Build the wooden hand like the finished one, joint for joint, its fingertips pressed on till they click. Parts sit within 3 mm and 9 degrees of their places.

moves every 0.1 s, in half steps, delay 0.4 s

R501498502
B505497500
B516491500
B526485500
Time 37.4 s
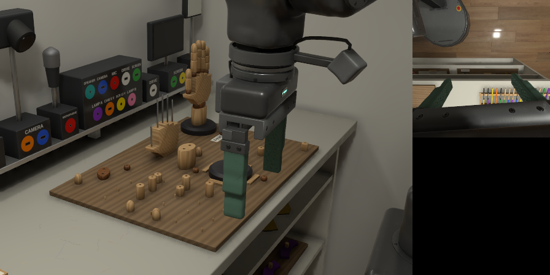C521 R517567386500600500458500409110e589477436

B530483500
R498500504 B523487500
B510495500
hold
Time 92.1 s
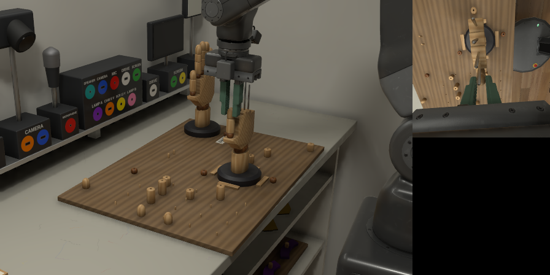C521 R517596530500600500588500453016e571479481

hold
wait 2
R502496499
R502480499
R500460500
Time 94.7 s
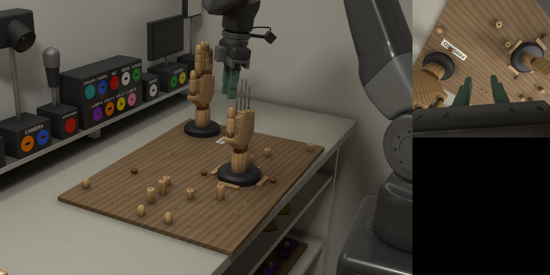C521 R518606586491600498522500402034e558497517

R502566556502534503500
R501566544502532503500
R501552527501520502500
R502536509
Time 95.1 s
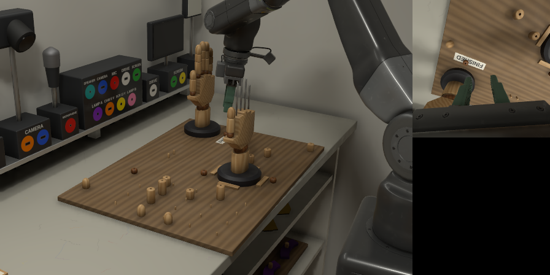C521 R519620601487599500493499400034e555508530

R502516499
hold
hold
hold
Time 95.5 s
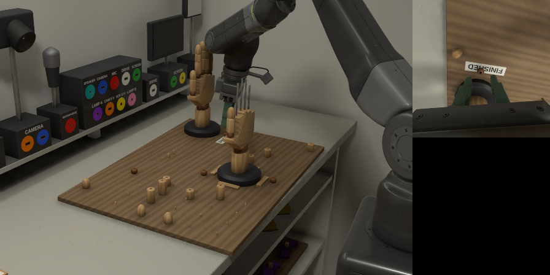C521 R519632608487599503477500403034e552517537

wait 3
R500496497
hold
hold
R500498497
hold
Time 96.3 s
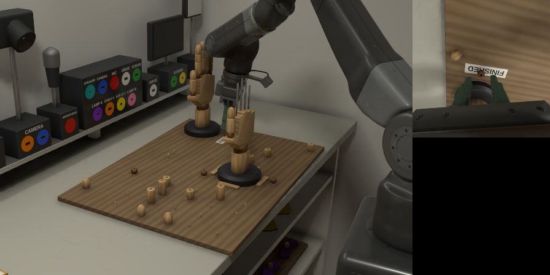C521 R519633608487599503478500403034e552517537

R500506497
R500518497
R499526498
R499524498
R500516497
hold
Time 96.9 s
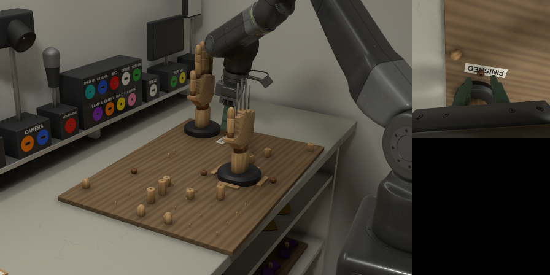C521 R519634607487599503478500403034e552518538

R503500498
R502498499
hold
R500498497500500500466
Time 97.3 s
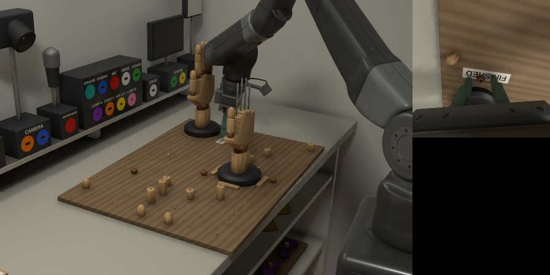C521 R518639607487599503478500402034e551520539

hold
hold
hold
hold
hold
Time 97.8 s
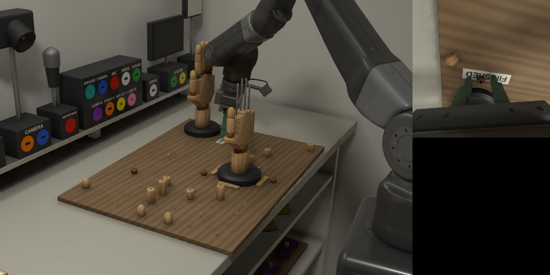C521 R519639607487599503478500403034e551520539

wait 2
R500488497
R502472496
R501452484501492502500
R502434466500480500500
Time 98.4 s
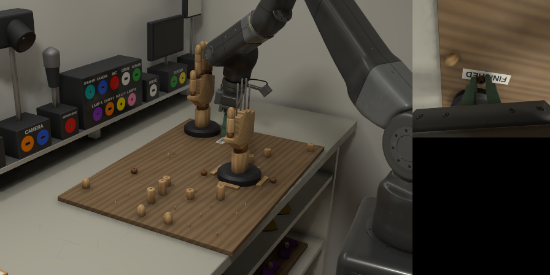C521 R519639607487599503478500403015e551520539

R501428449500470500500
R501430439500464500500
R504432432500464500500
R502434430500464500500
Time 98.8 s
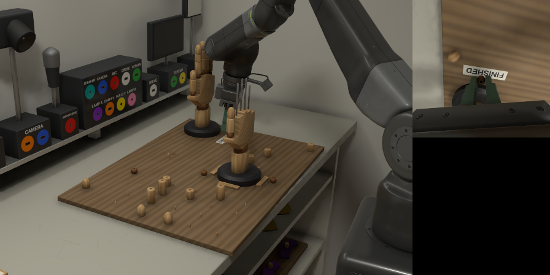C521 R519631605486599503482500402015e553513534

R502436430499464498500
R502436430499464498500
R501434429500464500500
R502434430498464501500
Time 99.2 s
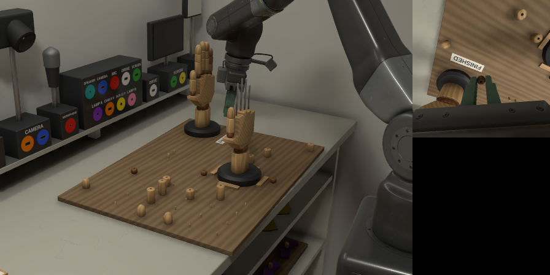C521 R519616592486599499509501400015e557501522

R504436429497462500500
R504436429499464498500
R502436430500464500500
R502436430500464500500
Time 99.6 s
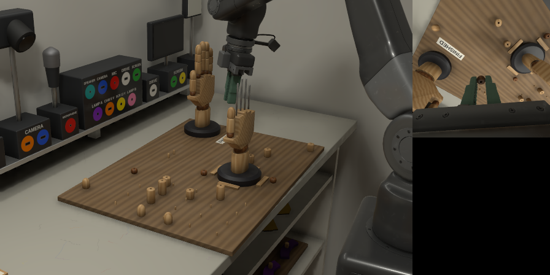C521 R519602577487599495536501407015e563490509

R502436430500464500500
R504434429500464500500
R505436431500464500500
R504442429499464498500
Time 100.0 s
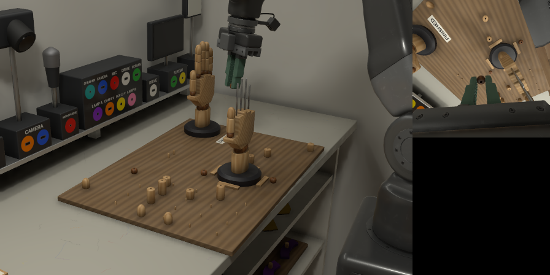C521 R520588561489599492561500421015e570483496

R503458435497470500500
R502480446498480501500
R501504462500488500500
R500522480
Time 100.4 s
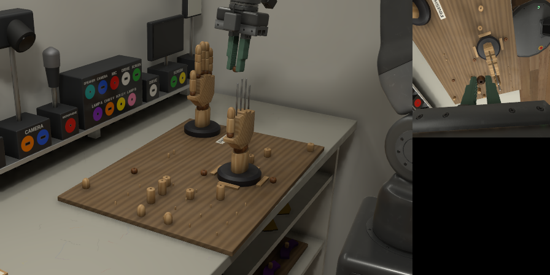C521 R520574546492599490581500441015e578478483

R501522494
R502512499
hold
hold
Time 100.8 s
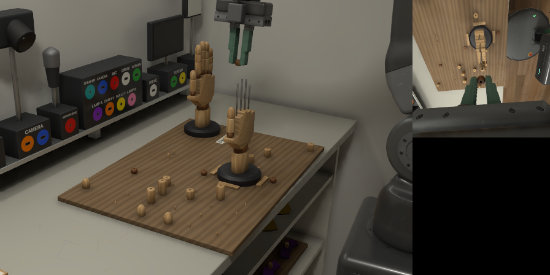C521 R520571536494599488588500453015e581477479

hold
hold
hold
hold
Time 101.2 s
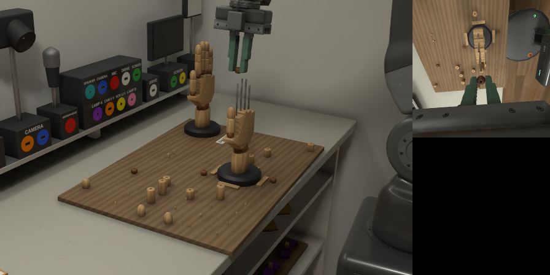C521 R521574535494599488588500453015e580477479

R500500500
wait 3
R502512499
R502526499
R502530499
R502528499
R502538499
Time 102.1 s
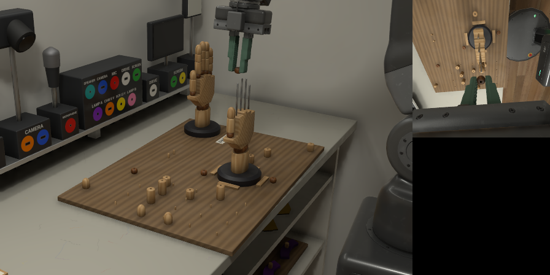C521 R520574536494599488588500453015e580477480

R502552499
R500562500
R502566499
R500552497
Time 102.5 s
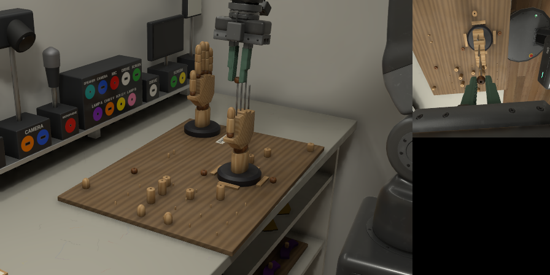C521 R520581536494599488588500453015e577478482

R500532497
R502514499
R502504499
hold
